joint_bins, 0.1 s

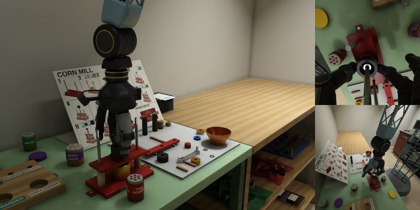R joints 9 59 1 102 -1 18 35, 694 -81 109, 1 1 -100, 75 -66 0, 41, tips 0 -34 175, 30 94 176, 0 30 178, -30 95 176. Torso joints 810. Camera 320 546 431, 37 -89 -28, -92 -38 -1

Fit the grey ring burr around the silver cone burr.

128 129 128 127 128 128 128 43 128 128 128 128 128 128 128 128 128 128 128 128 128
